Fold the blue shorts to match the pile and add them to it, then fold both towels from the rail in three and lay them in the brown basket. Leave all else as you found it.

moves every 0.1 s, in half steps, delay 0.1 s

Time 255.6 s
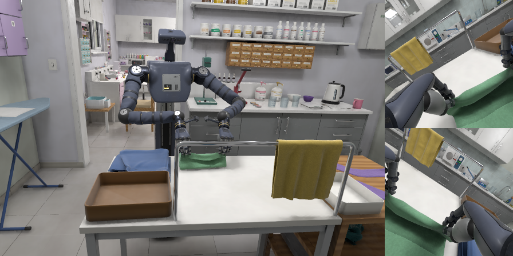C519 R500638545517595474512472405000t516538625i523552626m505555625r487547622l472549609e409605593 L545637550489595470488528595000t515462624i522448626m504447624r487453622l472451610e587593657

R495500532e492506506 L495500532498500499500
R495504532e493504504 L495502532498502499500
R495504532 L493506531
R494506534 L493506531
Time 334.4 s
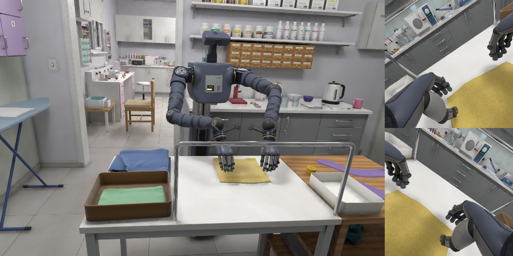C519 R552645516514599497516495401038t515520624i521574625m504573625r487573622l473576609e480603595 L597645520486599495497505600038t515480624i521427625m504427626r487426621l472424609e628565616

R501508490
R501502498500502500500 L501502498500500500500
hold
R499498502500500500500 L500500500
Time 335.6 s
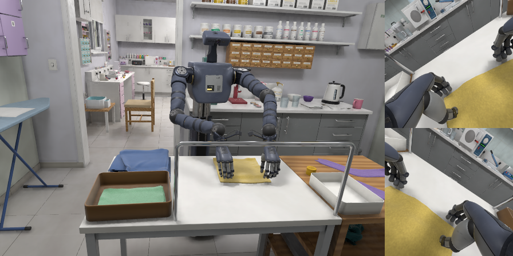C519 R551652515514599500510499401041t515519624i521575625m504575625r487575622l473577609e484603596 L597652518487599498493501600040t515481624i521425625m504426626r487425621l472422609e620572614

R496514505502506501500 L499512502
hold
L500500500
hold
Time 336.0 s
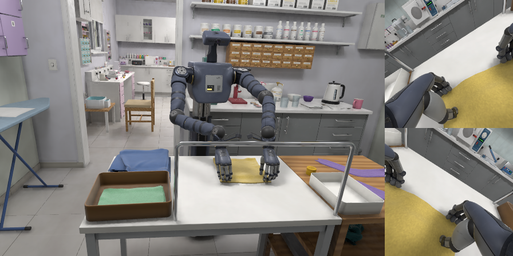C519 R551655516514599501506500400041t515519624i521575625m504575625r487575622l473577609e484604596 L597655518486599498491500600040t515481624i521425625m504426626r487425621l472422609e618574614

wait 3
R500500500 L500500500
L500502500
hold
hold
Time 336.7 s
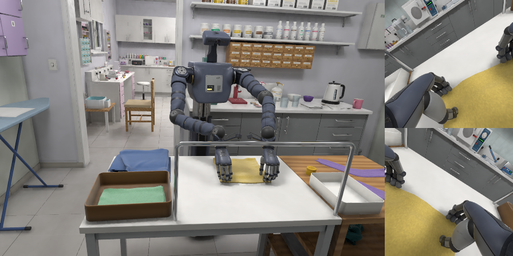C519 R551655516514599501506500400041t515519624i521575625m504575625r487575622l473577609e484604596 L596655518486599498491500600040t515481624i521425625m504426626r487425621l472422609e618574614

L500502500
hold
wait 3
R500502500 L499502502
R500506500 L499504502
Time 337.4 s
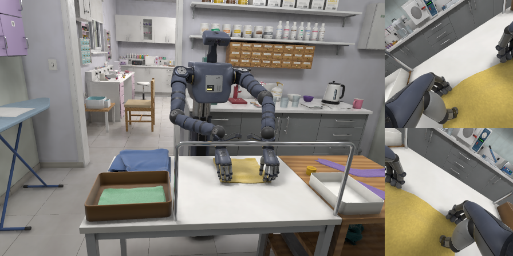C519 R551655516514599501506500400041t515519624i521575625m504575625r487575622l473577609e484604596 L596655518486599498491500600040t515481624i521425625m504426626r487425621l472422609e617574614

R499508502 L499506502502498501500t500501500
R499506502 L499506502
hold
R500504500 L500504500
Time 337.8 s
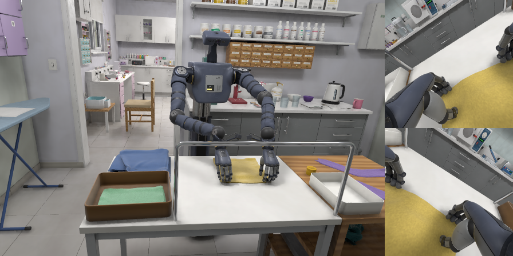C519 R551656516514599501506500400041t515519624i521575625m504575625r487575622l473577609e484604597 L596656518486599499490500599040t515480624i521425625m504425626r487425621l472422609e617575614

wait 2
Lm501499499
Lt500502500
L500506500
R500504500
Lm500500501
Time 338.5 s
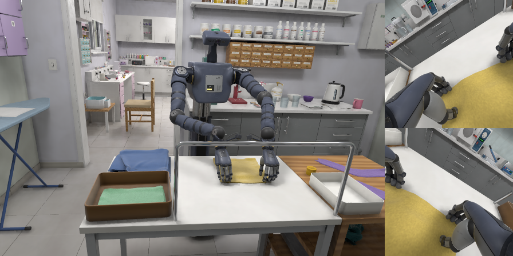C519 R551656516514599501506500400041t515519624i521575625m504575625r487575622l473577609e484604597 L596656518486599499490500599041t515481624i521425625m505425624r487425621l472422609e616575614

Lt501502501
R500506500 L500506500m499500501
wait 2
Rt500499501 Lt501503500
hold
Rt500503500i500496500m500496500r500496500l500496500 Lt501497500i500504500m500504500r500504500l501504500
Rt500506500i500495500m500495500r500495500l500495500 Lt500496500i500505500m500505500l501505500
Ri500495500r500495500l500495500 Lm500505500r500505500
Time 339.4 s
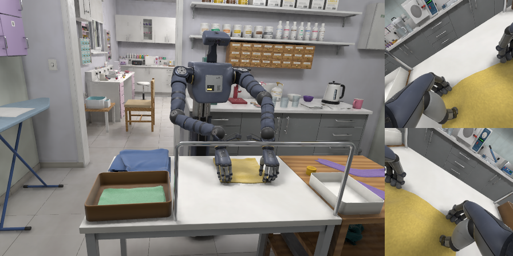C519 R551656516514599501506500400040t515519625i521574625m504574625r487575622l473577609e484604597 L596656518486599499490500599040t515481624i521426625m504426625r487426621l472423609e616575614

Ri500495500m500495500r500495500l500495500 L500508500t500495500i500505500m500505500r500504500l500505500
Rt500506499i500495500m500495500r500495500l500495500 Li500505500m500505500r500504500l500505500
R501506498t500507499i500495500m500495500r500495500l500495500 Lt500495500i500505500m500505500r500504500l500505500
Ri500495500m500495500r500495500l500495500 Lt501494500i500505500m500505500r500504500l500505500
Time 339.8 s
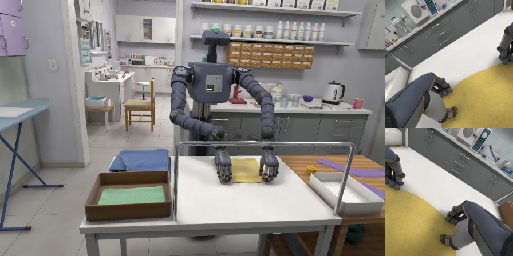C519 R551656516514599501506500400030t515523625i521567626m504568625r487568622l472570609e484604597 L596656519486599499490499599032t514479625i521432625m504432625r487431621l473430609e616575614

Ri500495500m500495500r500495500l500495500 Lt501493500i500505500m500505500r500504500l500505500
Rt500505500i500494500m500495500r500495500l500495500 Lt501493500i500505500m500505500r500504500l500505500
Rt500505500i500494500m500494500r500495500l500495500 Lt500498499i500505500m500505500r500504500l500505500
Rt500505500i500494500m500494500r500495500l500495500 L501508498i500506500m500506500r500504500l500505500
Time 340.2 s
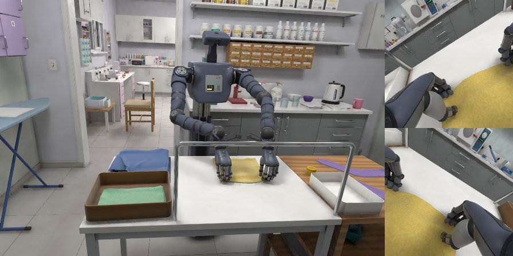C519 R551656516514599501506500400021t515526624i521561626m504563626r487562622l472564609e484604597 L596656519486599499490499599024t515477625i521438626m504437626r487436621l473436609e616575614

Rt500506500i500494500m500494500r500495500l500495500 Li500506500m500506500r500504500l500505500
Rt500507500i500494500m500493499r500495500l500495500 Li500507500m500506500r500504500l500505500
R498508499t499507500i500494500m500493499r500495500l500495500 Li500507499m500506499r500505500l500505500
Rt499508499i500493499m500493499r500495500l500495500 Li500508499m500507499r500505500l500505500
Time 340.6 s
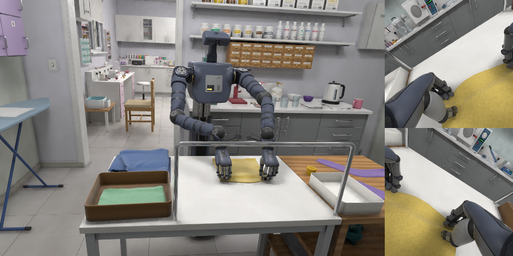C519 R551656516514599501506500400010t516531625i521554626m504558626r487556622l472558609e484604597 L596656518486599499490500599020t514478624i521443626m504443626r487441621l472442609e616575614

Rt499509499m500493499r500494500l500494500 Li500508498m500506499r500505500l500505500
Rt499504499m500494499r500494500l500494500 L502506501m500506500r500505500l500506500
R499508498i500497499m500494499 Li500504499m500506500r500505500
Rt501516495i499493498m501496498 L502508499t501490499i499503499m500502499r500506500
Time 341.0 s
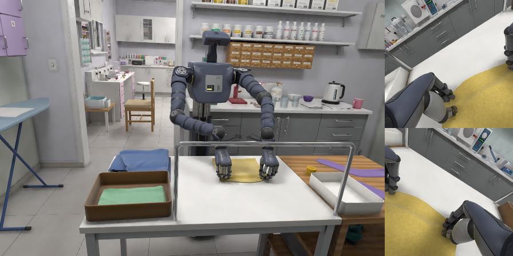C519 R551656516514599501506500400002t516533626i521549625m504552626r487549622l472551609e484604597 L596656519486599499490500599012t514477624i521451625m504449626r487447621l472448609e616575614

Rt502528490i498488495m501494496 Lt502478495i498509497m501504497
Rt504537484i498483492m501491495 Lt503466489i498515493m501508495
Lt503469488i498515492
Li499516492m501509496
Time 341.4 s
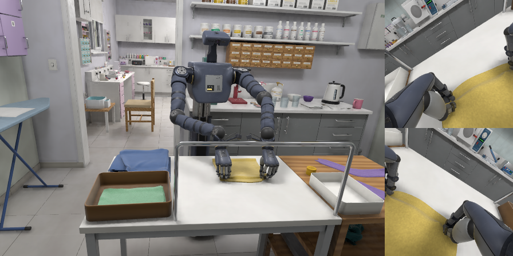C519 R551656516514599501506500400000t515539624i520546624m504550625r487547622l472549609e484604597 L596656518486599499490500599001t516469623i520454624m504451625r487453622l472451609e616575614

L502508501500500500500t503472489m501510496
Rt505530485
R497508497i499484492 Lm501510495
Lt503472488
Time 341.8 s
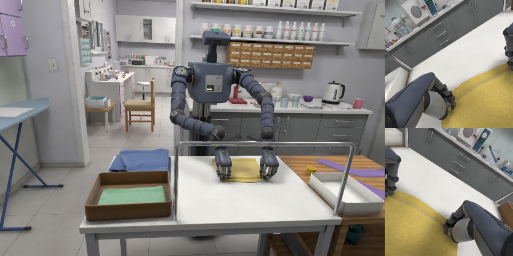C519 R551656516514599501506500400000t514540624i520547624m503549625r487547622l472549609e484604597 L596656518486599499490500600000t516466623i520453624m503453625r487453621l472451609e616575614

hold
hold
R498508499 Lt503472488
hold
hold
Rt506527487
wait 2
Rm501493496
hold
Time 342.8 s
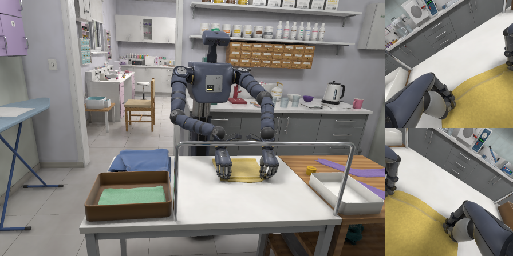C519 R551656516514599500506500400000t513543623i521548625m503548625r487547622l472549609e484604597 L596656518486599499490500600000t516466623i520453624m504453625r487453621l472451609e616575614

hold
Rt506527486
hold
R497510497
L502510499
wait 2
R498504499 L502504501
R498498499 L503500503
